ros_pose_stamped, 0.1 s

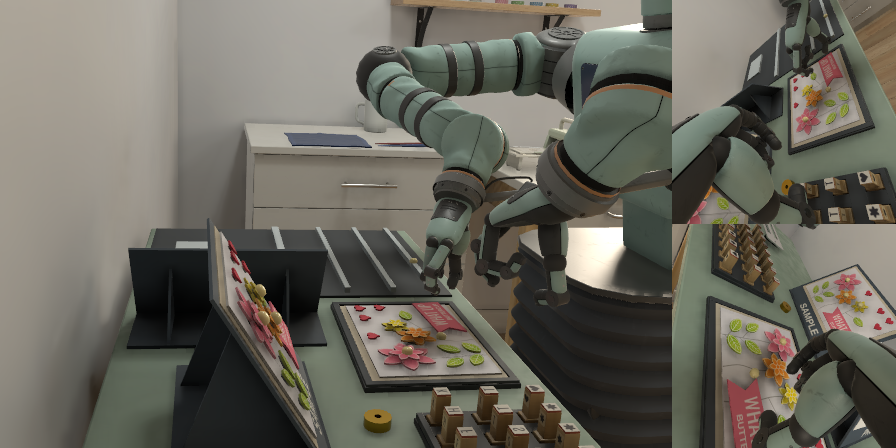R 386 134 853, 4 9 -100, 64 76 9, 27, tips 13 11 92, 13 65 91, 6 36 62. L 398 360 935, 0 0 -100, -47 88 0, 25, tips 13 -13 91, 13 -65 92, 6 -36 63. Base. Camera 658 920 1152, -17 -95 -26, -99 16 5
right_pose: {position: {x: 0.3861, y: 0.1343, z: 0.8527}, orientation: {x: 0.341, y: 0.939, z: 0.048, w: 0.002}}
right_gripper: {position: 0.0273}
right_thumb: {thumb_x: 0.0131, thumb_y: 0.0108, thumb_z: 0.0923}
right_index: {index_x: 0.0133, index_y: 0.0649, index_z: 0.0910}
right_middle: {middle_x: 0.0055, middle_y: 0.0365, middle_z: 0.0618}
left_pose: {position: {x: 0.3977, y: 0.3598, z: 0.9347}, orientation: {x: -0.245, y: 0.970, z: 0.000, w: 0.001}}
left_gripper: {position: 0.0255}
left_thumb: {thumb_x: 0.0130, thumb_y: -0.0127, thumb_z: 0.0909}
left_index: {index_x: 0.0133, index_y: -0.0654, index_z: 0.0916}
left_middle: {middle_x: 0.0056, middle_y: -0.0361, middle_z: 0.0625}
base: {forward: 0.0000, left: 0.0000, turn_left: 0.000}

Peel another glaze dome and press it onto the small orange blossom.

right_pose: {position: {x: 0.3856, y: 0.1302, z: 0.8526}, orientation: {x: 0.414, y: 0.909, z: 0.037, w: 0.005}}
right_gripper: {position: 0.0276}
right_thumb: {thumb_x: 0.0132, thumb_y: 0.0111, thumb_z: 0.0907}
right_index: {index_x: 0.0133, index_y: 0.0672, index_z: 0.0915}
right_middle: {middle_x: 0.0054, middle_y: 0.0365, middle_z: 0.0626}
left_pose: {position: {x: 0.3976, y: 0.3600, z: 0.9347}, orientation: {x: -0.245, y: 0.970, z: 0.000, w: 0.001}}
left_gripper: {position: 0.0256}
left_thumb: {thumb_x: 0.0129, thumb_y: -0.0127, thumb_z: 0.0909}
left_index: {index_x: 0.0133, index_y: -0.0654, index_z: 0.0915}
left_middle: {middle_x: 0.0056, middle_y: -0.0361, middle_z: 0.0626}
base: {forward: -0.0001, left: -0.0001, turn_left: 0.000}
